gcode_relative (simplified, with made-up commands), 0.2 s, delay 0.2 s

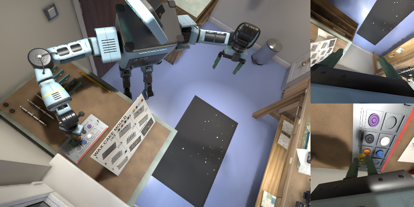R 436 -552 919, 13 -14 -98, 55 84 -5, 24. L 402 325 1279, 29 -17 -94, 51 86 0, 110. Base. Camera 746 -341 1974, -32 28 -90, 32 93 18

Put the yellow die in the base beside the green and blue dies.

T1 G91 G1 X28.0 Y0.4 Z-7.2 A0.4 B-2.0 C-7.0 S14.3
